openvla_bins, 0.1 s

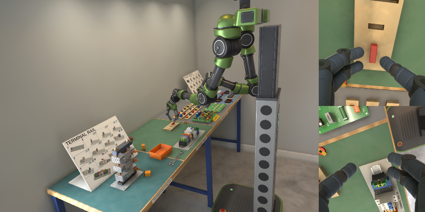R 348 -4 1849, 10 95 31, 70 15 -69, 45, tips 0 -31 146, 12 31 147, -12 30 147. L 113 109 1952, 10 95 30, -86 -7 51, 23, tips 0 20 145, 12 -20 147, -12 -20 147. Base. Camera 779, -10 -95 -31

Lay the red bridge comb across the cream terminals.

128 128 128 128 128 128 91 128 128 128 128 128 128 128 128 128 129 133 130 128 128 128 30 128 126 127 128 130 127 128 129 127 128 128 128
